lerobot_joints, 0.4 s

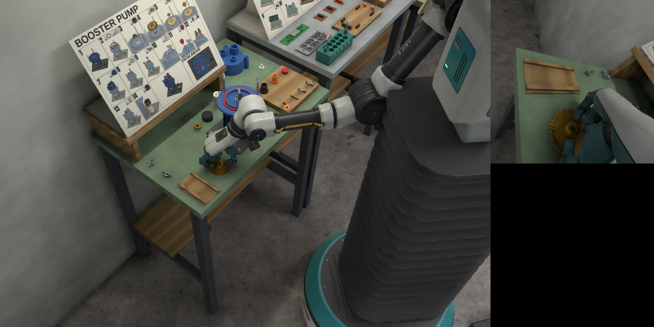R joints 23 -5 64 -2 -50 -5, 571 -176 782, 0 0 -100, 99 11 0, 18, tips 17 24 106, 17 70 107, 7 43 74, -10 40 66, -22 39 60. Torso joints 430. Base. Camera 574 733 1898, -6 -63 -77, -100 9 0
{"j1.pos": 22.9, "j2.pos": -5.0, "j3.pos": 63.6, "j4.pos": -1.6, "j5.pos": -49.5, "j6.pos": -5.3, "grip.pos": 19, "thumb_x.pos": 16.7, "thumb_y.pos": 24.0, "thumb_z.pos": 106.2, "index_x.pos": 16.9, "index_y.pos": 70.2, "index_z.pos": 107.2, "middle_x.pos": 6.6, "middle_y.pos": 43.5, "middle_z.pos": 73.6, "ring_x.pos": -9.7, "ring_y.pos": 40.1, "ring_z.pos": 66.1, "little_x.pos": -21.6, "little_y.pos": 38.9, "little_z.pos": 59.6, "t1.pos": 430.0, "forward.pos": 0.0, "left.pos": 0.0, "turn_left.pos": 0.0}

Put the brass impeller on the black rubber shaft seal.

{"j1.pos": 22.9, "j2.pos": -5.0, "j3.pos": 63.6, "j4.pos": -1.6, "j5.pos": -49.5, "j6.pos": -5.3, "grip.pos": 9, "thumb_x.pos": 17.5, "thumb_y.pos": 29.8, "thumb_z.pos": 106.3, "index_x.pos": 17.5, "index_y.pos": 63.0, "index_z.pos": 107.7, "middle_x.pos": 6.6, "middle_y.pos": 43.5, "middle_z.pos": 73.7, "ring_x.pos": -9.7, "ring_y.pos": 40.1, "ring_z.pos": 65.5, "little_x.pos": -21.5, "little_y.pos": 38.9, "little_z.pos": 59.7, "t1.pos": 430.0, "forward.pos": 0.0, "left.pos": -0.1, "turn_left.pos": 0.0}
